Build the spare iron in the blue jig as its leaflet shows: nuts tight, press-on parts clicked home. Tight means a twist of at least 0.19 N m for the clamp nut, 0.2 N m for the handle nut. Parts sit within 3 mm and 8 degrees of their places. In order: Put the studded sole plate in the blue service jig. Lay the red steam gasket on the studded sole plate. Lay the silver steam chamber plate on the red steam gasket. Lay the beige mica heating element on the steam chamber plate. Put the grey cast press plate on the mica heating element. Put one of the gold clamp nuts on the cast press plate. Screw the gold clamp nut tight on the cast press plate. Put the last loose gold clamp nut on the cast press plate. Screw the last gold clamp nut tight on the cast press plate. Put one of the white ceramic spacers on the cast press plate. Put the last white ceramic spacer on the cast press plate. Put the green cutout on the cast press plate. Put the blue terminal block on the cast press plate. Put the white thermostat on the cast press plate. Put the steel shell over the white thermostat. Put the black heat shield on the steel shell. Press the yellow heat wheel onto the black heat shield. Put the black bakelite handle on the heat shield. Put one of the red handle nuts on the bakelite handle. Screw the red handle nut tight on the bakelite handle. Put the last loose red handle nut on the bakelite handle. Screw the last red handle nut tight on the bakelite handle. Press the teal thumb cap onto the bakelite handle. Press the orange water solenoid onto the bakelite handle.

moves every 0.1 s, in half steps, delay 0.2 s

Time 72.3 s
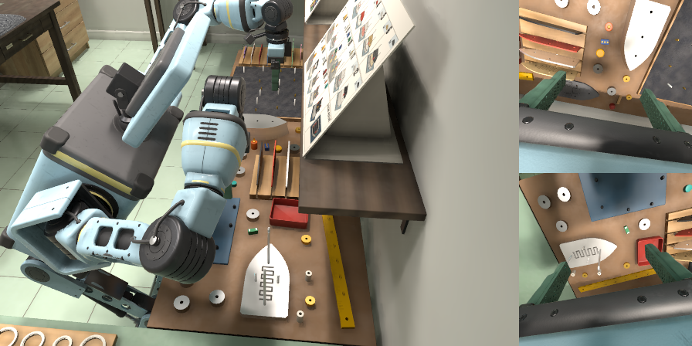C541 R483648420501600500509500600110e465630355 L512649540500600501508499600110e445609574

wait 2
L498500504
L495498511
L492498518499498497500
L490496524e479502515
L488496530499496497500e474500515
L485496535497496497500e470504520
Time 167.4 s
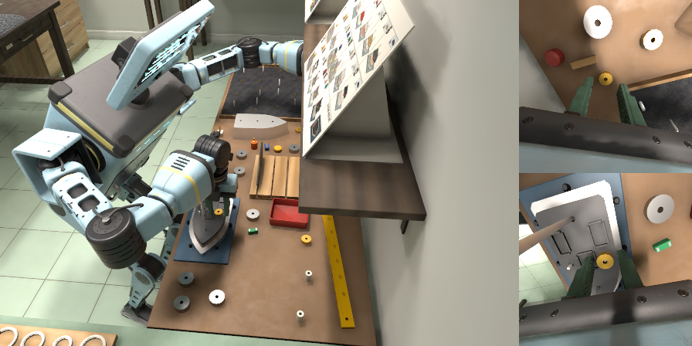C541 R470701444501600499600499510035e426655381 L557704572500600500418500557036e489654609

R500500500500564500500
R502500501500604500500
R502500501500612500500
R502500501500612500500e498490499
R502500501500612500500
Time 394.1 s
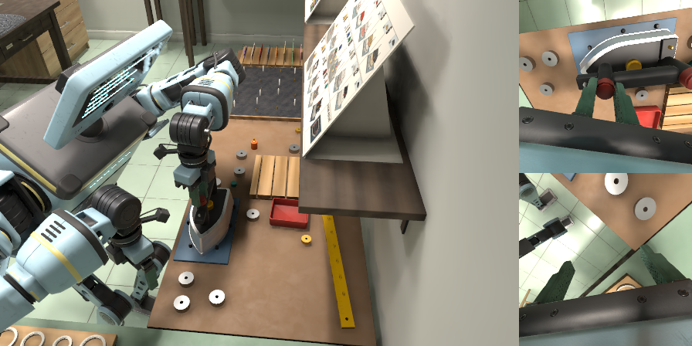C541 R430689385500600500576500435097e379647328 L461678432500600500569500572025e476626507

L502500496500612500500
L500500496498614499500
L500500496498612499500e509524495
L498500495500614500500
L498500495500614500500e507522494
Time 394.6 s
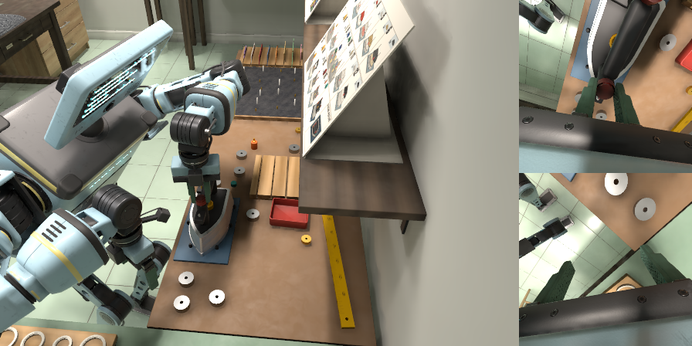C541 R430689385500600500576500435097e379647328 L462678432500600500599500487025e478633506

L496500494499614502500
L495500496499614502500e507524494
L495500496499614502500
L494500498499614502500e504518495
L494500498499612502500
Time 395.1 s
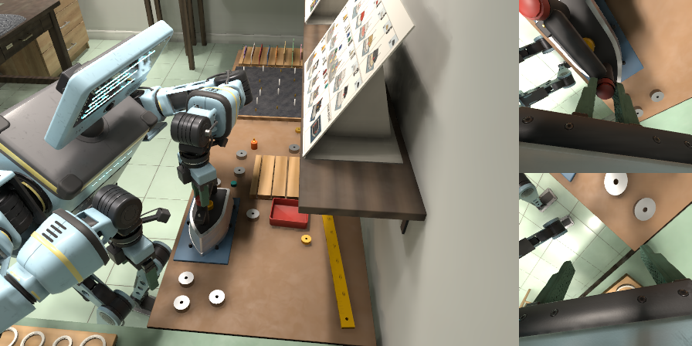C541 R430689385500600500576500435097e379646328 L462678431500600500529500404025e480639504

L494500500500614500500
L496500500500614500500e503518493
L496500500500612500500
L497500503500608500500e502512496
L497500503500608500500e499496502
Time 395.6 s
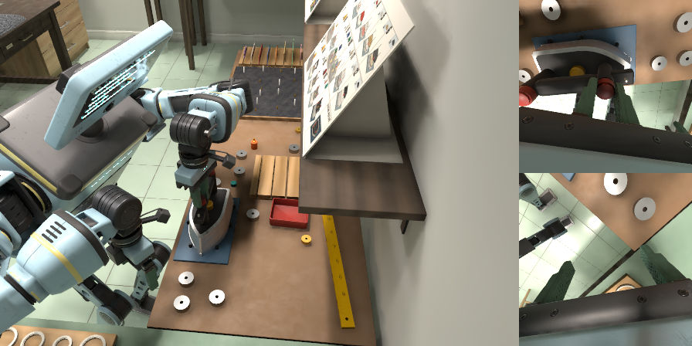C541 R430689385500600500576500435097e379646328 L462678431501600499433500426025e481644502

L498500504500608500500e500496504
L500500504500586500500
L500500504500542500500
hold
hold
